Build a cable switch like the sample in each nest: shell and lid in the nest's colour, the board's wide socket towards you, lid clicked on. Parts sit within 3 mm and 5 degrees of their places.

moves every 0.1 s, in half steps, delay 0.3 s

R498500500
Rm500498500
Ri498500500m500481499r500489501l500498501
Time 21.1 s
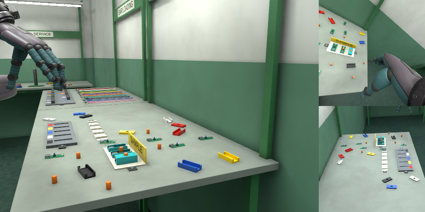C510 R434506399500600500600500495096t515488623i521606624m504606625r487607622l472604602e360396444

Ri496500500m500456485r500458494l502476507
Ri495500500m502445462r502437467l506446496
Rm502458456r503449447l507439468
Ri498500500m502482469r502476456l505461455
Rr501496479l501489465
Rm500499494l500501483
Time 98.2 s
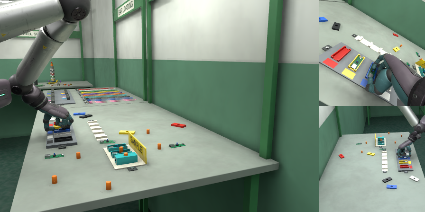C510 R405563502492597521590498544018t517523607i518568608m507544563r490543556l478542551e442454448

R642482489494482496500m500500505l500501504
R658490487492480494500r500500502l501499504e490446408
R662496487492478494500r500500502l501499504
R664496485494478494500m500500501r500500502
R662496479494478494500r500500502
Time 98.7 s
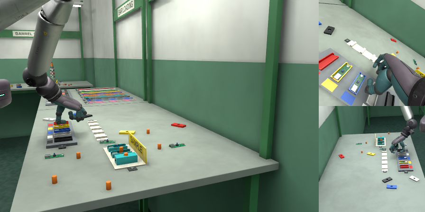C510 R421556501492598518586498551023t517520606i516573608m507544572r490540561l478540555e441440432

R661496473494480494500r500500502
R659498461494480492500r500500502
R653498449496480492500
R644498429496478492500
R634498409496478492500
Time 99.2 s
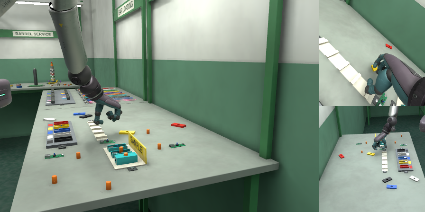C510 R457556498494599511576498565023t517520606i516573608m507544574r490540565l479539559e439433421

R616498386494480492500
R597498372496480492500
R581502368496480492500
R569510375496482492500e502540412
R548524409498486494500e505542442
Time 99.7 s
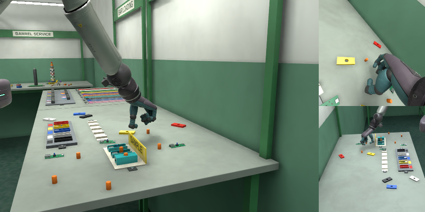C510 R490556481498600506564496576023t517520606i516573608m507544574r490540566l479539560e441437409

R525534449e509540466
R508528480e510532484
R502514494e506516494
Re502504500
hold
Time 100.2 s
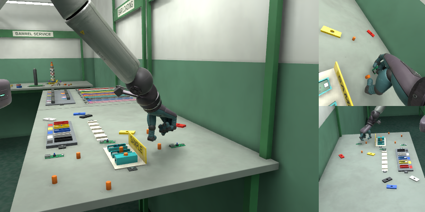C510 R504559458502600504554495584023t517520606i516573608m507544574r490540566l479539560e442446392

hold
R496506500t501505500i501495500
R496514498
R496518498i500495500
R498516498t500503500i500495500
R498514500i501495500
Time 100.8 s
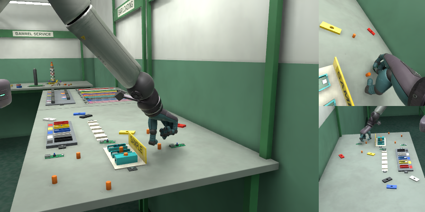C510 R504561457502600504554495584022t517521606i517573608m507544574r490540566l479539560e443448391

R498512500t500502500i501495500
R498510500t500502500i500495500
Rt500503500i500495500
R498502498t500504500i500495500
Rt500504500i500495500
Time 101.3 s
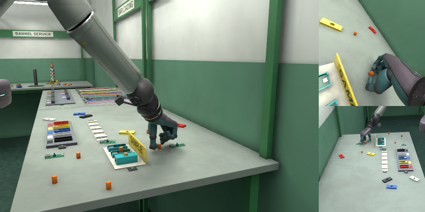C510 R504565457502600504554495584013t517526606i518565608m507544574r490540566l479539560e444451390

R498500498t500504500i500495500
Rt500504500i500495500
Rt500501500i500499500
R498496500t501505497i501494496m500500499r500500499l500500499
R498476500t502511493i503489492m500500497r500500497l501500497
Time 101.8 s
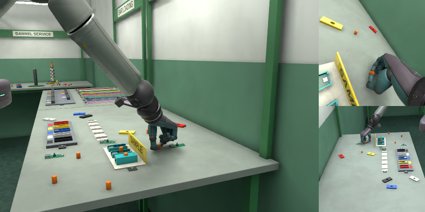C510 R504566457502600504554495584004t517531607i518558608m507544574r490540566l479539560e444452390

R494448502498504500500t502516491i503485490
R474416511498510500500m500500497r500500497
R443402525500516500500t502516491i504483490m500500497r500500497l501500497
R405420542500522500500i503483489m500500497
R375452555500524500500m500500497r500500497
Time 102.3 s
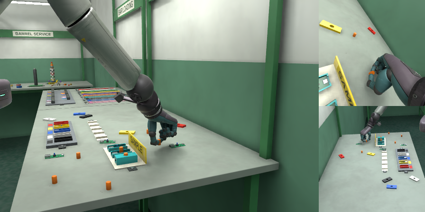C510 R504561457502600503555496583001t518534606i519556608m507544571r490540563l479539557e443449391

R357480565500524500500m500500497r500501497l500500498
R353492569500524500500
R351498569500524500500m500500497r500501498l500501498
R349500567500524500500e495478568
R349500567500524500500e500488578
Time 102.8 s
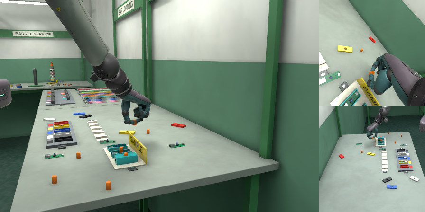C510 R480548469503600503569495573001t518534607i519556608m507544567r490540559l479539554e434429398

R351498567500524500500m500501498r499501499l500501499e502498590
R351500567500524500500e504506606
R349500567500524500500e501514620
R349500567498524500500r500501499l500501499e499524634
R353502567498524500500
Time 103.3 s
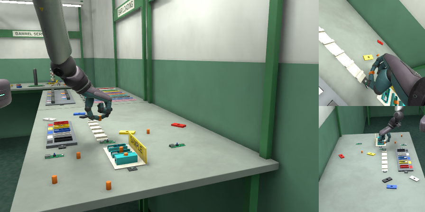C510 R451548483504600503580495560001t518534607i519555608m507544564r490541557l479540552e432424413

R363518561498524500500
R379536551500522500500
R417550534500516500500
R458552517
R488536504
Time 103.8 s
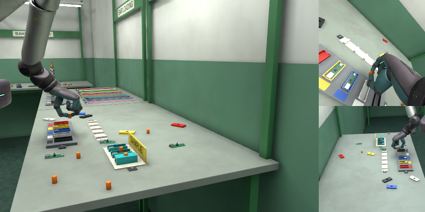C510 R415550499504600502590495542001t518534607i519555608m507545563r490542556l478542551e432430443

R498518498
R500504498
hold
hold
R498504500498498496500
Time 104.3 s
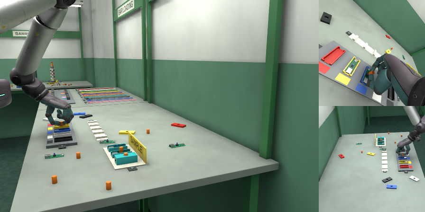C510 R408558502504600501593495537001t518534607i519555608m507545563r490542556l478542551e431442459

R498510500498496492500
R498512500
R498512500
R500508498
R498508498
R498506498
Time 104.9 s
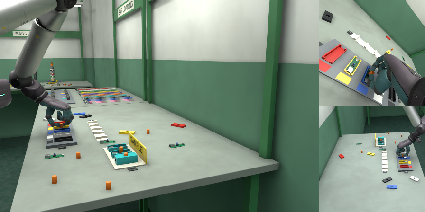C510 R408560503508600501592493539001t518534607i519555608m507545563r490542556l478542551e430444462

R498506498
R498506498
hold
hold
R498502498t501509496i501491495
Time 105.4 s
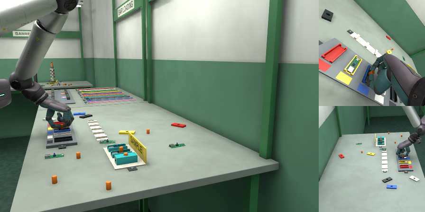C510 R408562503508600501592492539001t517534606i519556608m507545563r490542556l478542551e430445463

R498498500t500500501i500499500
R498496498t500498500i500502500
R498492498t500495500i500504500
R498484494502500504500t500495499i500504499
R494476490502500506500i500503500e509482472
R486478486t500501500i499504500m500499505r500500503l500499504
